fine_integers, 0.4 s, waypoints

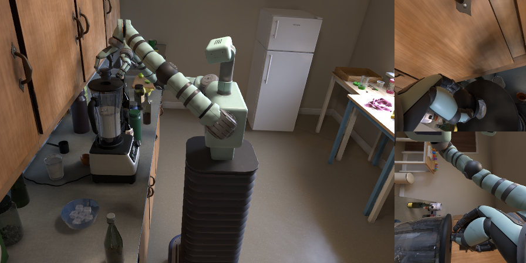R 489 -65 527, 47 61 -64, -48 78 39, 3, tips 13 31 104, 18 47 105, 4 47 105. L 536 -7 565, 0 0 -100, -76 -64 0, 34, tips 13 -16 104, 17 -63 105, 3 -64 105. Base. Camera 212 1310 1036, -7 -86 -50, -100 4 7
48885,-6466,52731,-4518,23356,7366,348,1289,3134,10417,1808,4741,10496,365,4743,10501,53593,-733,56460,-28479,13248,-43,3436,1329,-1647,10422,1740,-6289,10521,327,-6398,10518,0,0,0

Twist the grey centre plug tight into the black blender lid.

48875,-6357,52741,-4527,23370,7348,363,1258,3095,10459,1793,4676,10529,366,4763,10510,53600,-632,56470,-28486,13256,-54,1997,1313,-2438,10323,1743,-5640,10416,438,-6102,10418,1,-11,0
